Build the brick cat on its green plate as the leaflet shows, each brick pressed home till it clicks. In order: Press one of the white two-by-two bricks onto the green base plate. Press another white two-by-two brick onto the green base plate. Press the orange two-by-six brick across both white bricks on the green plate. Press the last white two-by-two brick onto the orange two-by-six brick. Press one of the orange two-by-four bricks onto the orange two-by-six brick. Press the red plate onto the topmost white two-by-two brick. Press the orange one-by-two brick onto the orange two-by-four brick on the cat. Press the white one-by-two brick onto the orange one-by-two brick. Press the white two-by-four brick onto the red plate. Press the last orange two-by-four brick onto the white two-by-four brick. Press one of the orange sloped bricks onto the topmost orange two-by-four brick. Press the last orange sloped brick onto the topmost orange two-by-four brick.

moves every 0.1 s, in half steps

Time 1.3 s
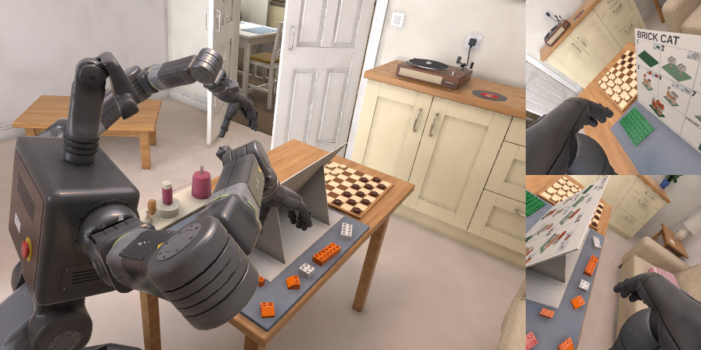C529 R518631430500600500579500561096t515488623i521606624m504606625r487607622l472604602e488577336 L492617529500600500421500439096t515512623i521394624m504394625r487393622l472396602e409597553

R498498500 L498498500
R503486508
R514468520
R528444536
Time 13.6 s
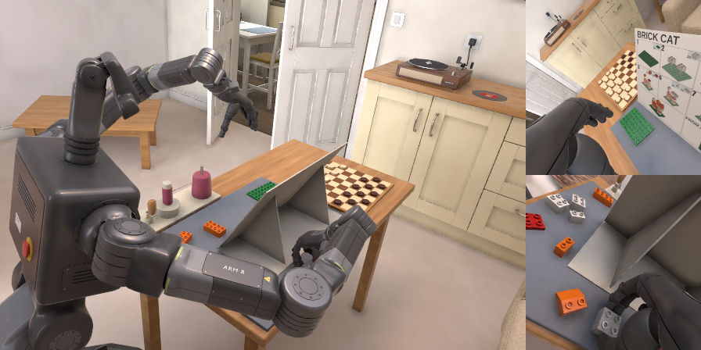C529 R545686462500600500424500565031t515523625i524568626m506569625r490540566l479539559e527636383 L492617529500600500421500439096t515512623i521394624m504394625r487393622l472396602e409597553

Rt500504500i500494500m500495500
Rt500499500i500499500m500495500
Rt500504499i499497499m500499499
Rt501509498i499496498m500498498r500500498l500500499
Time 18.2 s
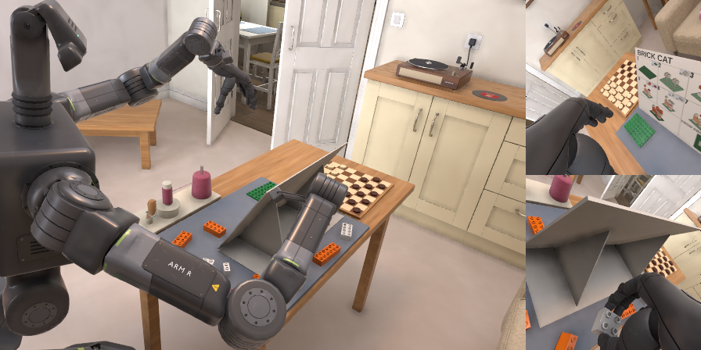C529 R536654453500600500505500600028t515524624i524566625m506567625r490542556l478542551e503626366 L488598524499600500416500445096t515512623i521394624m504394625r487393622l472396602e413595546

B463544452
B459549446
B457550443
B456551442
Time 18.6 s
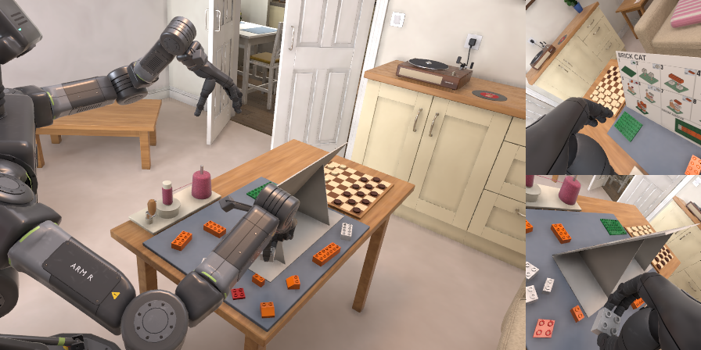C529 R512654438500600500521500598028t516524625i524566626m506567625r490543556l478542551e468626357 L476598515499600500409500459096t515512623i521394624m504394625r487393622l472396602e406595548

B458550444
B460548447
B464543453
B468537459
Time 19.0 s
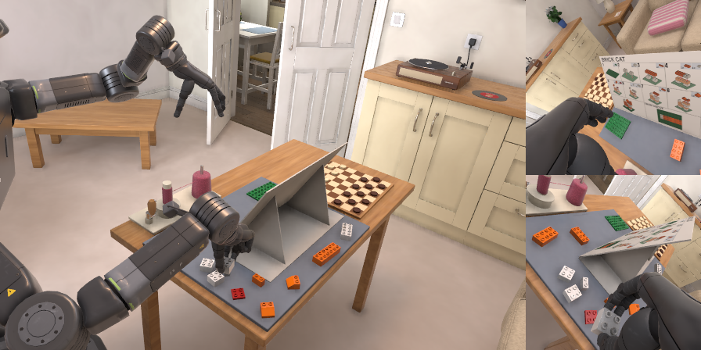C529 R489654427500600500535500594028t516524625i524566626m506567625r490543556l478542551e432626353 L464598509500600500404500473096t515512623i521394624m504394625r487393622l472396602e400595551

B475529467
B482520477
B491510488
B498505498
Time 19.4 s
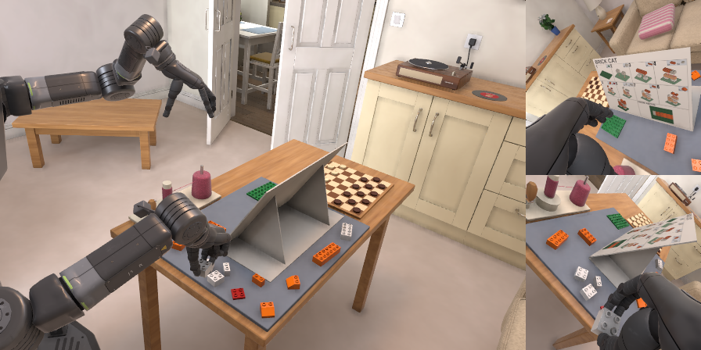C529 R479653424500600500540500591028t516524625i524566626m506567625r490543556l478542551e415626353 L459598507500600500402500478096t515512623i521394624m504394625r487393622l472396602e398595553

B504510505
B507522510
B510535514
B512546519
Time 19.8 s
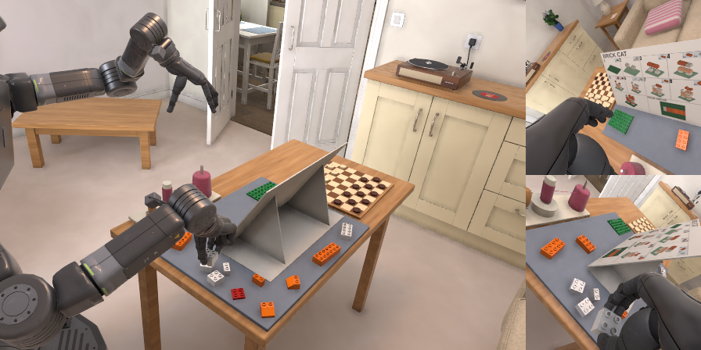C529 R481654438500600501538499593028t516524625i524566626m506567625r490543556l478542551e418626363 L459598521499600501403500475096t515512623i521394624m504394625r487393622l472396602e396595563

R493494509498500500500 B514554522
B515561525
R498498498 B516564526
B517566527
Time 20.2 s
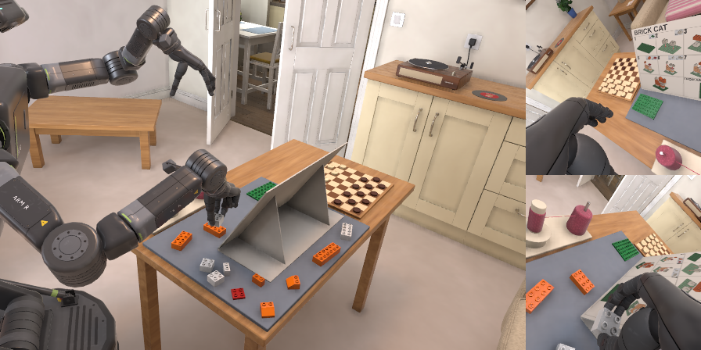C529 R482654476500600500531500595028t516524625i524566626m506567625r490543556l478542551e424626395 L454598556499600500405500468096t515512623i521394624m504394625r487393622l472396602e388595592

B517566527
B516563526
B515558525
B514552522
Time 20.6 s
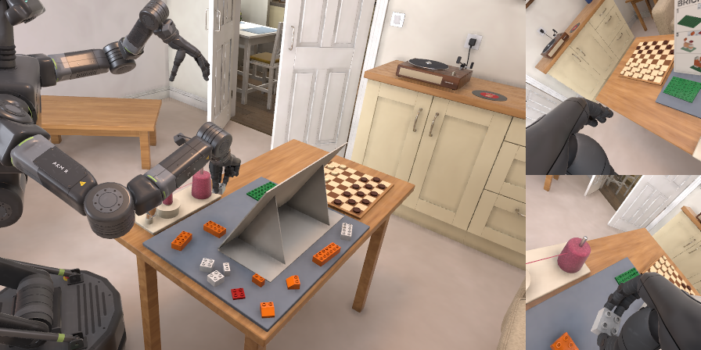C529 R480654514500600500523500597028t516524625i524566626m506567625r490543556l478542551e429626429 L446598593500600500408500461096t515512623i521394624m504394625r487393622l472396602e378595624

Rt500512497i499493498m500496498 B512544518
B509534514
B506524510
B503512505
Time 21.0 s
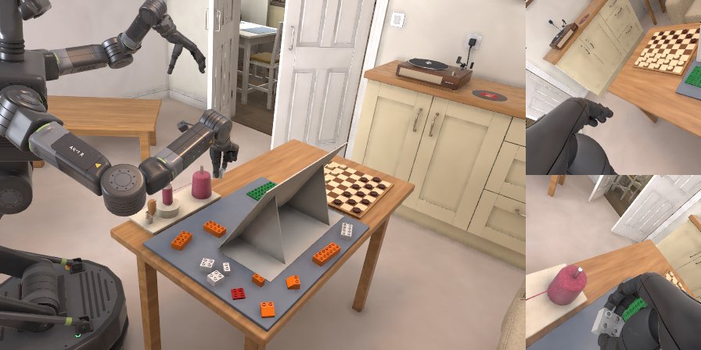C529 R478654534500600500520500598028t515524624i524566626m506567625r490543556l478542551e430626449 L441598611500600500409500458096t515512623i521394624m504394625r487393622l472396602e371595641

B504505496
B511507483
R502500498 L502500498500500500500 B522515467
B533523452
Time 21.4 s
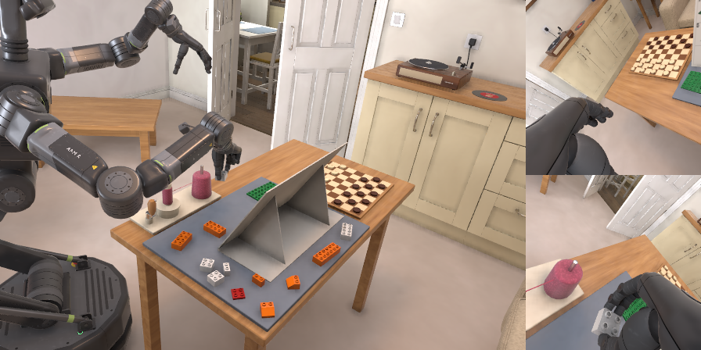C529 R482654528500600501526500597028t515524624i524566626m506567625r490543556l478542551e429626450 L449597607500600501407500464096t515512623i521394624m504394625r487393622l472396602e378595644

B543530440
B549533432
B551534427
B552534425
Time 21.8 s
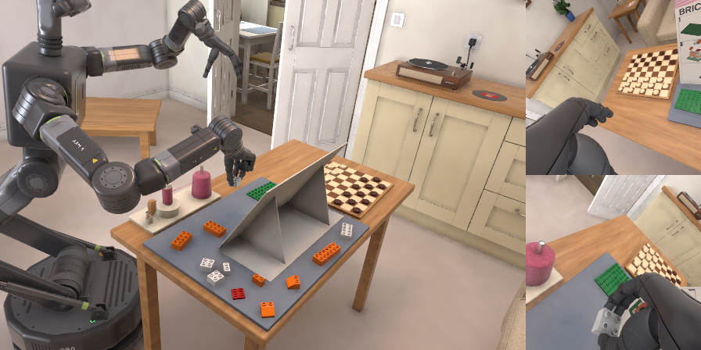C529 R493654520500600500545500589028t515524624i524566626m506567625r490543556l478542551e425626452 L477599604499600500402499483096t515512623i521394624m504394625r487393622l472396602e411596652

L495494491 B551534426
B546531434
B539526444
B531521455
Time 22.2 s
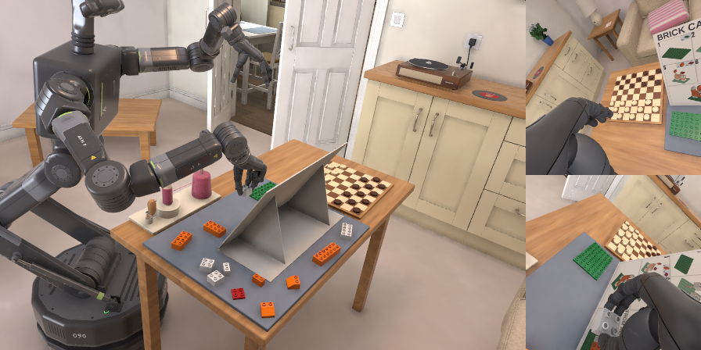C529 R500654508500600500560500580028t515524624i524566626m506567625r490543556l478542551e421626453 L500598593499600500400499501096t515512623i521394624m504394625r487393622l472396602e447595652

B521514469
B509507486
hold
Rt502512497m500495499
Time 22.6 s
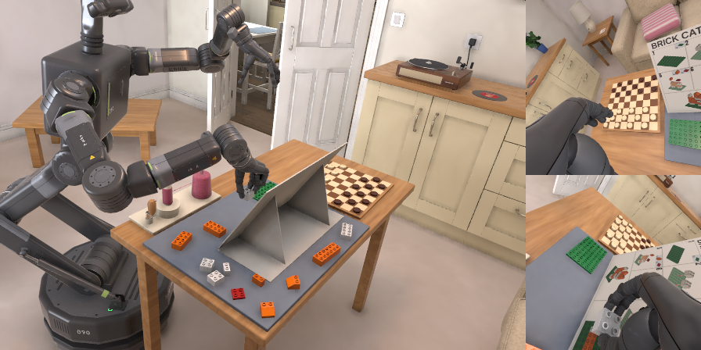C529 R501654504500600500563500577028t515524624i524566626m506567625r490543556l478542551e420626454 L504598590500600500400500505096t515512623i521394624m504394625r487393622l472396602e457595651

hold
hold
hold
hold
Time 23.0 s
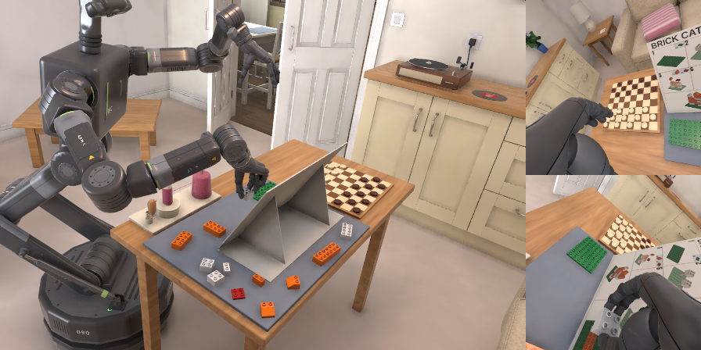C529 R501654504500600500563500577028t515524624i524566626m506567625r490543556l478542551e420626454 L505598590499600500400499505096t515512623i521394624m504394625r487393622l472396602e457595651

hold
hold
hold
hold
R505506525500502500500
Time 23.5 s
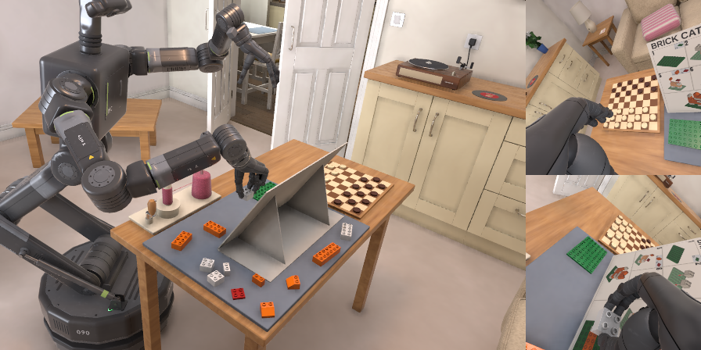C529 R501654504500600500563500577028t515524624i524566626m506567625r490543556l478542551e420626454 L504598590500600500400500505096t515512623i521394624m504394625r487393622l472396602e457595651

R510514550500504500500
R516524579500504500500
R522528590498504500500
R525532600
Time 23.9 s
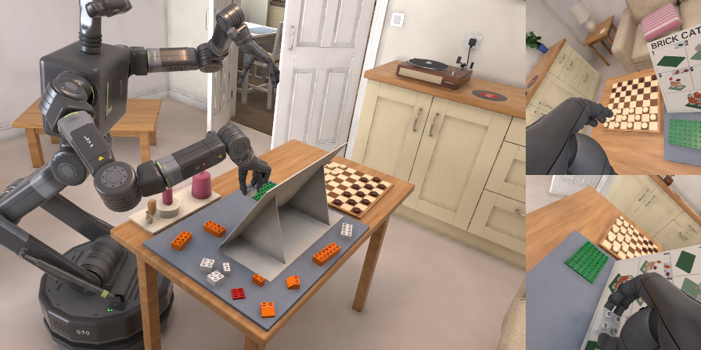C529 R504658517499600500565500576028t515524624i524566626m506567625r490543556l478542551e425629460 L504598590500600500400500505096t515512623i521394624m504394625r487393622l472396602e457595651

R527532602
R527532600
R527534598500502498500
R525534598
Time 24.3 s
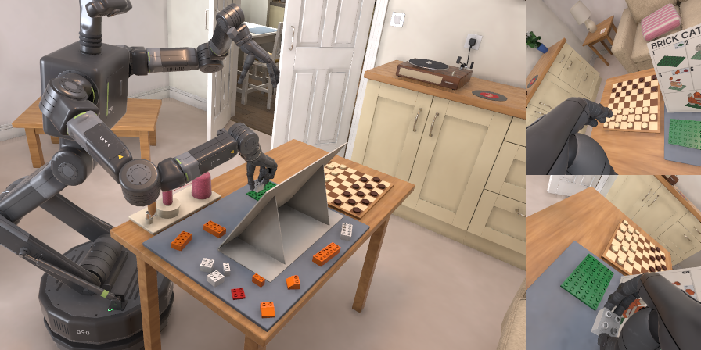C529 R510665536499600500566501575028t515524624i524566626m506567625r490543556l478542551e434633473 L504598590500600500400500505096t515512623i521394624m504394625r487393622l472396602e457595651

R524536596
R524542590500502498500
R522552578500504498500
R512554548e510514544
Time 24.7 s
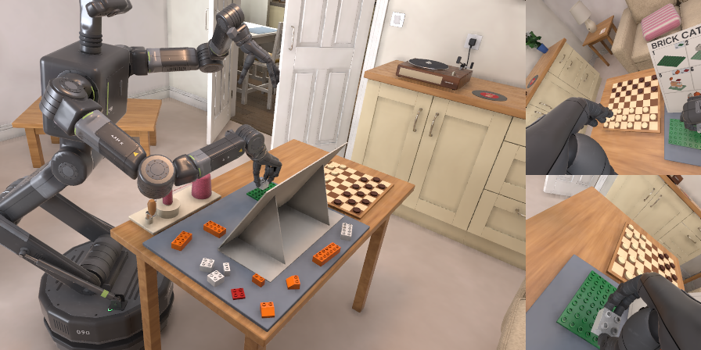C529 R515674554500600500567500574028t515524624i524566626m506567625r490543556l478542551e440636487 L504598590500600500400500505096t515512623i521394624m504394625r487393622l472396602e457595651

R503546521500502500500
R500526502
hold
R498498498
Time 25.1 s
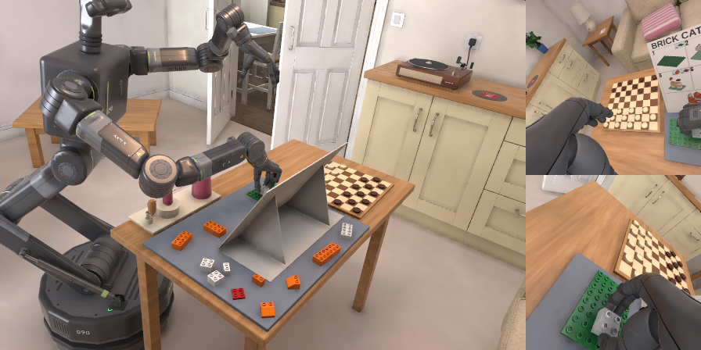C529 R516681557500600500568501574028t515524624i524566626m506567625r490543556l478542551e440638490 L504598590500600500400500505096t515512623i521394624m504394625r487393622l472396602e457595651

hold
hold
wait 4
R498502500500506498500t503520495i498489497m500492497
R498508500502510498500t504529490i497484495m500487495
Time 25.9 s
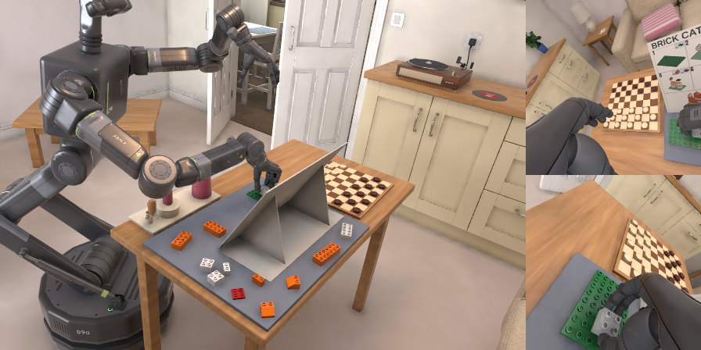C529 R516681557500600500569500572027t515524624i524566626m506566625r490543556l478542551e440638490 L504598590500600500400500505096t515512623i521394624m504394625r487393622l472396602e457595651

R498512500t504530490
R498512500500504500500t504530490i497483495m499487495
Ri498483494
hold
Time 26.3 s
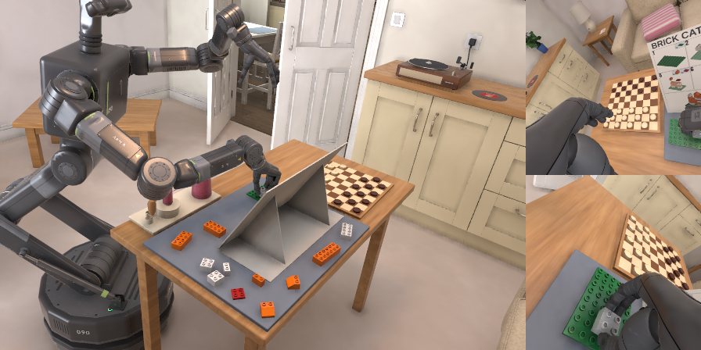C529 R516683557500600500571500570026t516525624i523565626m506566625r490543556l478542551e439640490 L504598590500600500400500505096t515512623i521394624m504394625r487393622l472396602e457595651

hold
R498498502500494500500
R498498502500490500500
R498498502
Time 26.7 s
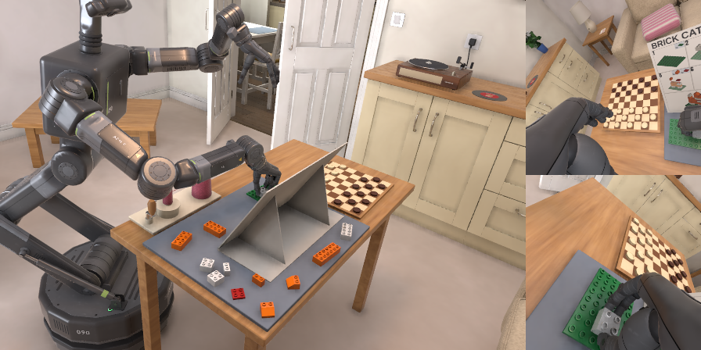C529 R516683557500600500568500573026t516525624i524565626m506566625r490543556l478542551e439639490 L504598590500600500400500505096t515512623i521394624m504394625r487393622l472396602e457595651

hold
hold
Rt503531489
hold
hold
R498498502
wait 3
R498506500
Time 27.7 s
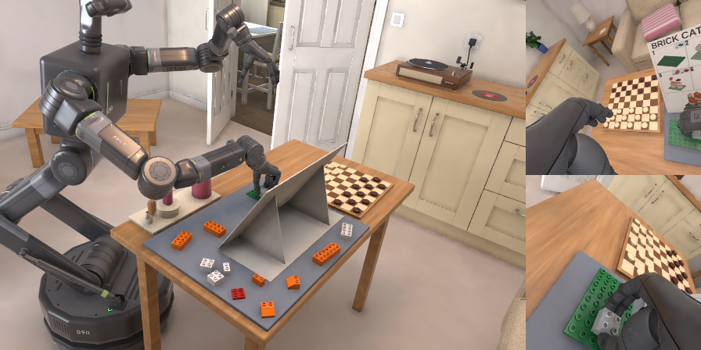C529 R516683557500600500568500573026t516525624i524565626m506566625r490543556l478542551e439639490 L504598590500600500400500505096t515512623i521394624m504394625r487393622l472396602e457595651

R498514500
R496520499t502530489
R496524499500498500500
R498522500
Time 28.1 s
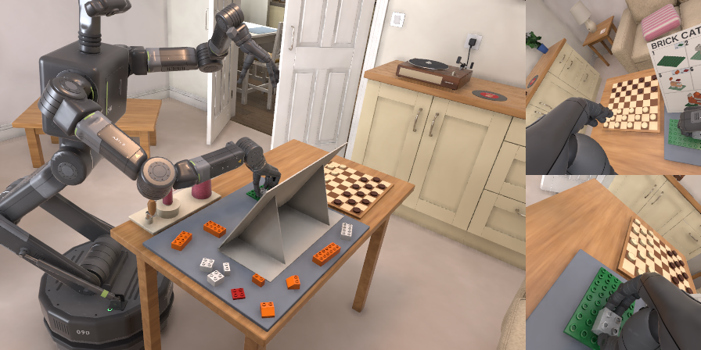C529 R516685557501600501568499573026t515524624i524565625m506565625r490543556l478542551e439640491 L504598590500600500400500505096t515512623i521394624m504394625r487393622l472396602e457595651

R496518499
R496512499
R496506499
hold
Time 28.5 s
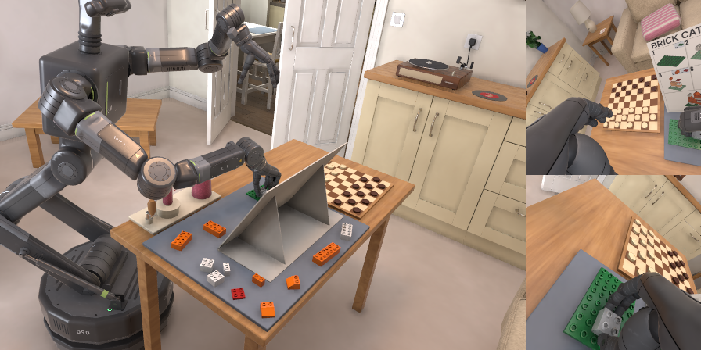C529 R516685557501600501568499574026t515524624i524565625m506565624r490543556l478542551e439640491 L504598590500600500400499505096t515512623i521394624m504394625r487393622l472396602e457595651

R496506499
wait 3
R496502499t501516496i499492498m500494498
R496500499t500501500i500499500m500499500
R496498499t500499500i500501500m500501500
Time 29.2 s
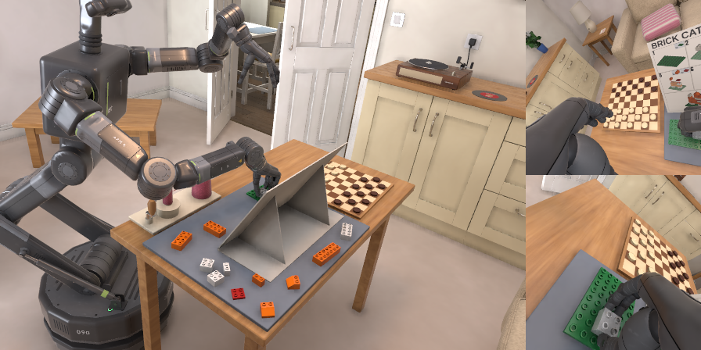C529 R516685557500600500568499574028t515523624i524566626m506566625r490543556l478542551e439640491 L504598590500600500400500505096t515512623i521394624m504394625r487393622l472396602e457595651

Rt500498500i500501500m500501500
R498496498t500499500i500502500m500502500
R498494498t500498500i500503500m500503500
R498488500t500493500i500510500m500509500r500499502l500499501
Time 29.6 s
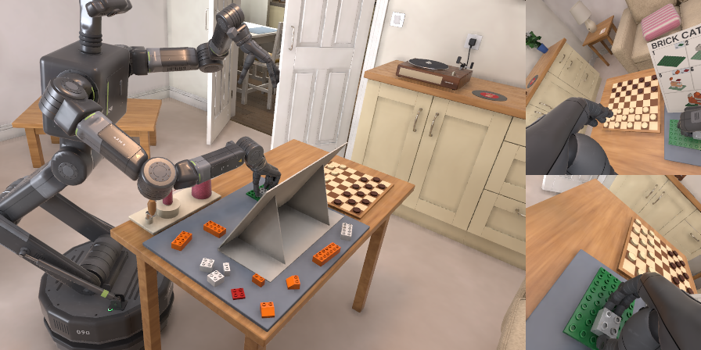C529 R516684557500600500568500574033t515521624i524569626m506569625r490543556l478542551e439640490 L504598590500600500400500505096t515512623i521394624m504394625r487393622l472396602e457595651

R498480498t500494500m500509500r500498506l500498505
R494464487500496500500t500496500r500499505l500499504
R486452472500492500500r500499503l500499503
R471446444500482500500r500500502l501500502
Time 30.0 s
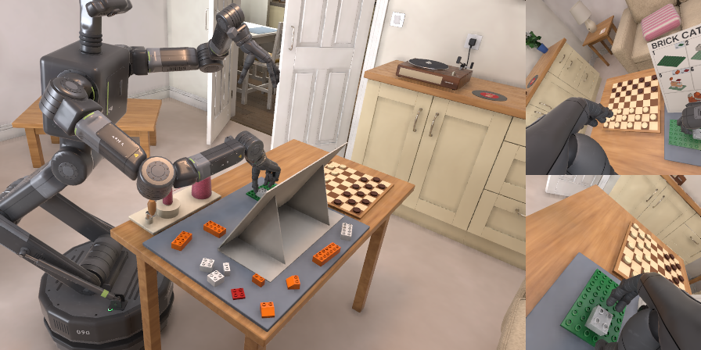C529 R514677554500600500565499576047t515516624i524577626m506577625r490541561l478540556e439638487 L504598590500600500400500505096t515512623i521394624m504394625r487393622l472396602e457595651

R460452420500474500500t500501500r500500502
R455458401500470500500r500500502l501500502
R451468399500470502500r500500502l500500502
R451476397500470502500r500500502
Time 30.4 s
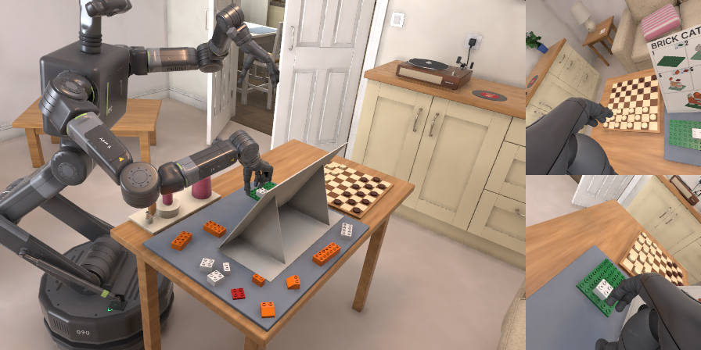C529 R505670535500600500549500587046t515517624i524577626m506577625r490541564l478540558e433635473 L504598590500600500400500505096t515512623i521394624m504394625r487393622l472396602e457595651

R451480397500472502500l500500502e457482432
R451484395500474502500r500499501e454480433
R452486393500478502500r500499501
R453490395500482500500
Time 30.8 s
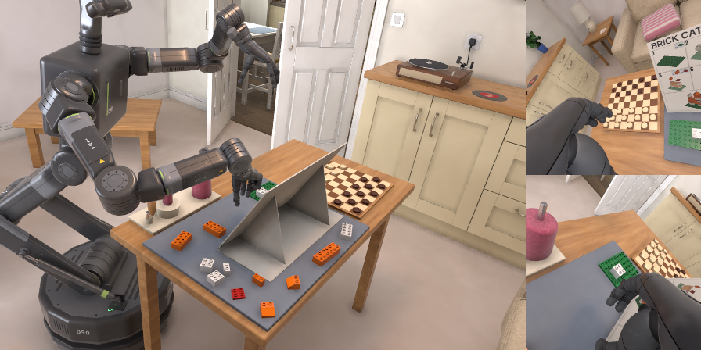C529 R496667514500600500534500594046t515517624i524577626m506577625r490540566l478539560e423632460 L504598590500600500400500505096t515512623i521394624m504394625r487393622l472396602e457595651

R455494395500486500500
R454496393500490502500
R455500395500492502500
R456502393
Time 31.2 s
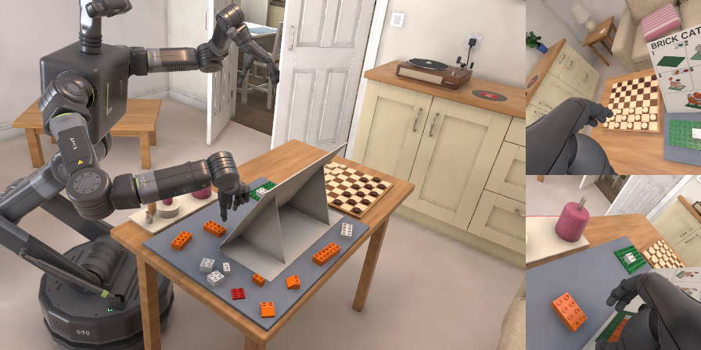C529 R488667493500600500527500596046t515517624i524577626m506577625r490540566l478540560e412629450 L504598590500600500400500505096t515512623i521394624m504394625r487393622l472396602e457595651

R457504396
R458504394498498502500
R460508394e455476472
R465518399500494500500e468478480
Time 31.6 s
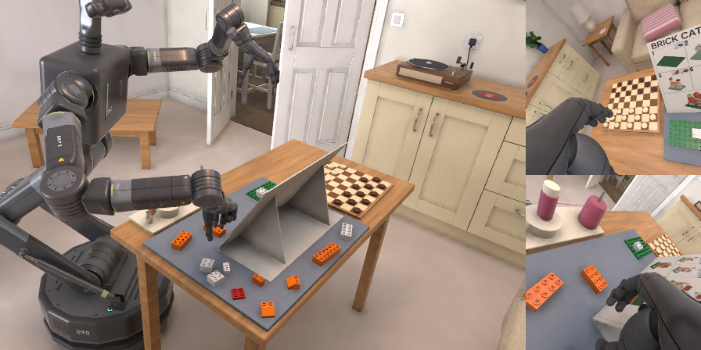C529 R481668474500600500526500596046t515517624i524577626m506577625r490540566l478540560e402625443 L504598590500600500400500505096t515512623i521394624m504394625r487393622l472396602e457595651

R474528410500490500500e483492492
R485538444500488500500
R493542475498488500500
R498530498
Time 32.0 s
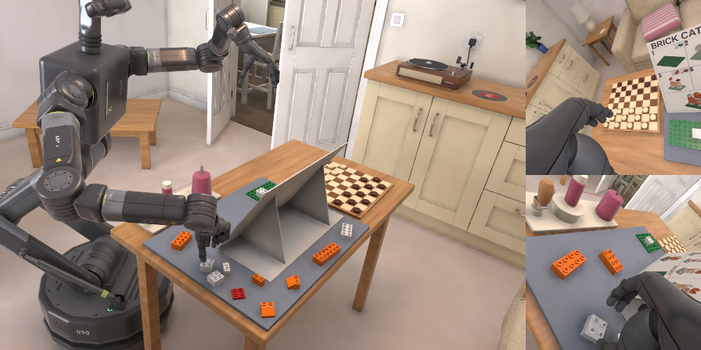C529 R477676461500600500519500598046t515517624i524577626m506577625r490540566l478540560e400625443 L504598590500600500400500505096t515512623i521394624m504394625r487393622l472396602e457595651

R498512502498496500500
hold
R498496502
hold
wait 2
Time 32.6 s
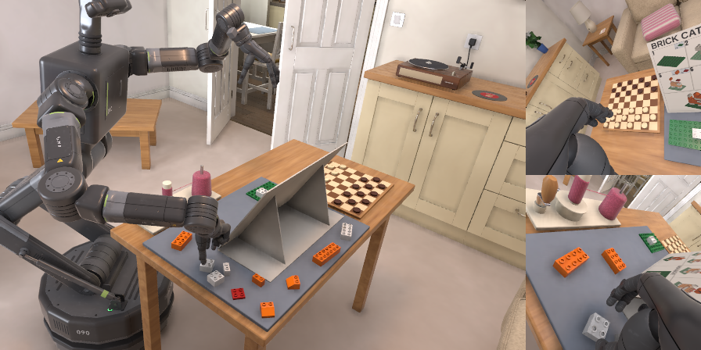C529 R477677462500600500518500598046t515517624i524577626m506577625r490540566l478540560e401626443 L504598590500600500400500505096t515512623i521394624m504394625r487393622l472396602e457595651

R499496504
hold
R499496504
R500496502
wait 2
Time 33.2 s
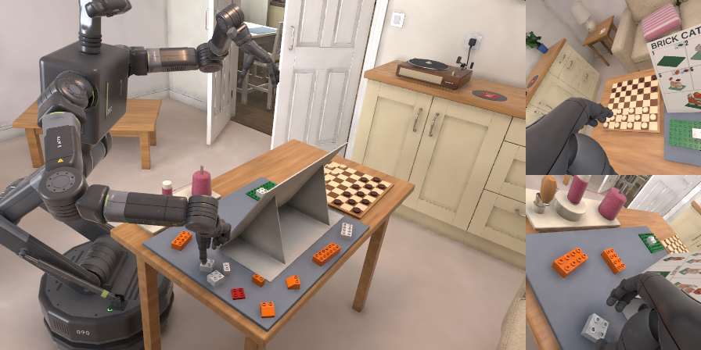C529 R478677462500600500518500598046t515517624i524577626m506577625r490540566l478540560e401626443 L504598590500600500400500505096t515512623i521394624m504394625r487393622l472396602e457595651

R498516502
R500534502
R498544502
R498536502
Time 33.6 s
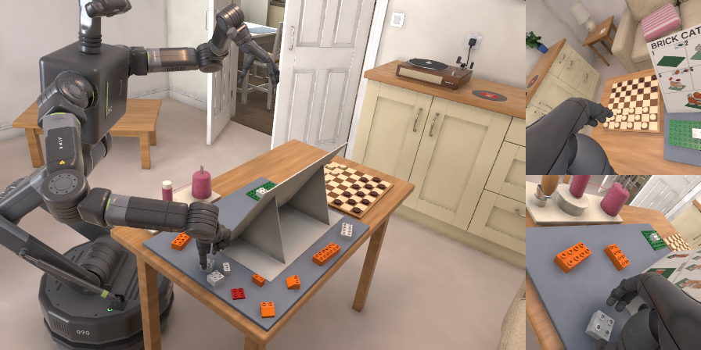C529 R478682462500600500518500598046t515517624i524577626m506577625r490540566l478540560e401628444 L504598590500600500400500505096t515512623i521394624m504394625r487393622l472396602e457595651

R498524502
R500508502500500500500
hold
R498496502
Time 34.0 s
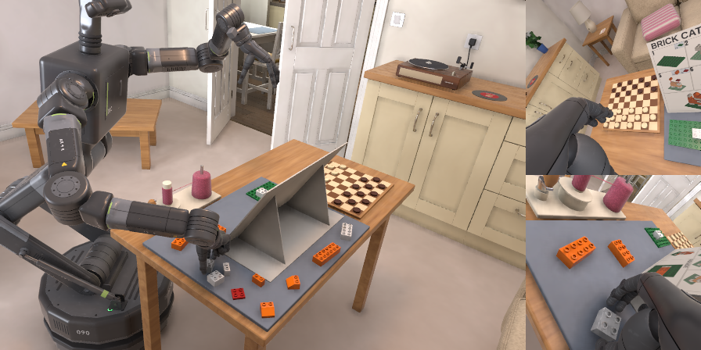C529 R478686462500600500518500598046t515517624i524577626m506577625r490540566l478540560e402629445 L504598590500600500400500505096t515512623i521394624m504394625r487393622l472396602e457595651

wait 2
Rt500503500i500496500m501498500
Rt500505500i500494500m501495500
hold
Rt500504500i500494500m500495500
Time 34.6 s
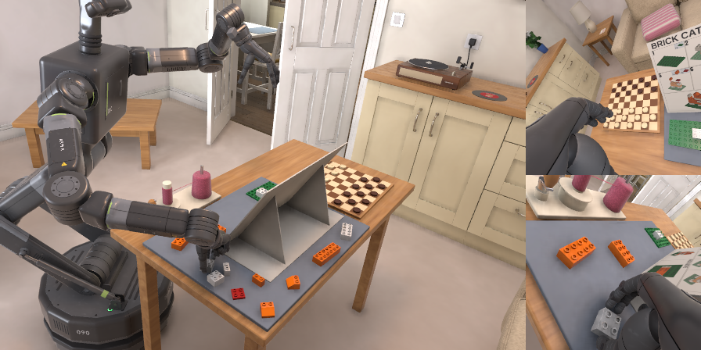C529 R478686462500600500518500598037t515521624i524571626m507573625r490540566l478540560e401629445 L504598590500600500400500505096t515512623i521394624m504394625r487393622l472396602e457595651

Rt500504500i500494500m500495500
Ri500494500m500495500
Rt500504500i500494500m500495500
Rt500499500i500499499m500495500
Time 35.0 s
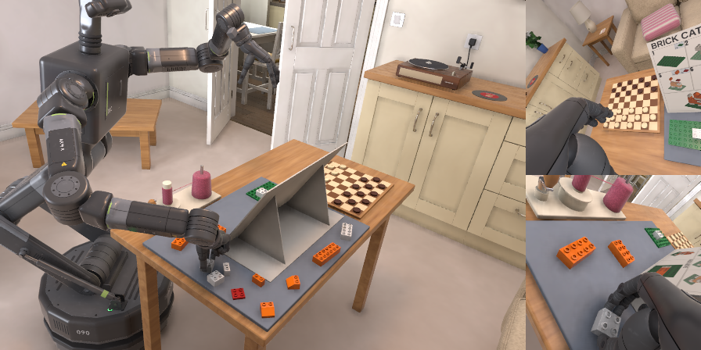C529 R478686462500600500518500598029t515523625i524566626m507567625r490540566l478540560e401629445 L504598590500600500400500505096t515512623i521394624m504394625r487393622l472396602e457595651

Rm500498500
Rt500505499i499496499
Rt501512498i499494499m499498499r500500498l501500498
Rt501514497i499493499m499497498r500500497
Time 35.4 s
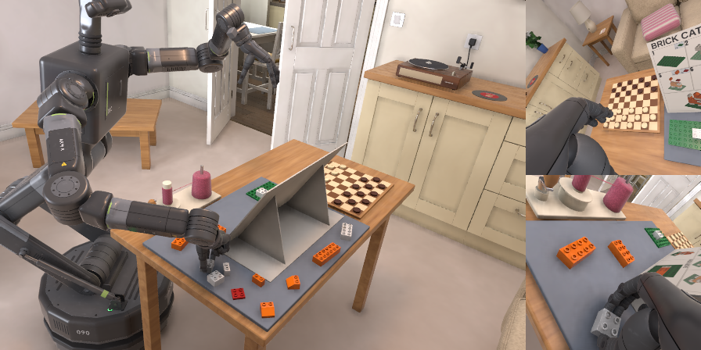C529 R478686462500600500518500598028t515523624i524565625m506566625r490540565l479540559e401629445 L504598590500600500400500505096t515512623i521394624m504394625r487393622l472396602e457595651

R498492502500502500500m500496498l501500497
R498470502500508500500i499492498r500500497
R497442504500518500500r500500497l501500498
R496414514500528500500l501500498
